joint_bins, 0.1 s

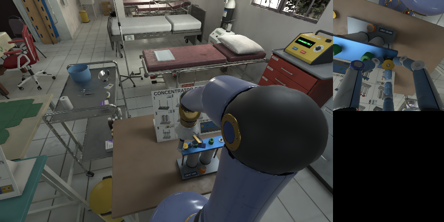R joints 4 2 -1 129 0 50 -81, 374 -31 194, 0 0 -100, 25 97 0, 24, tips 0 -20 146, 17 10 146, -17 9 145. Torso joints 581. Base. Camera 21 132 760, 71 -16 -69, -23 -97 0

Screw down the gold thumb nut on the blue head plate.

128 128 127 128 129 128 171 16 128 128 128 128 128 128 128 128 128 128 128 128 128
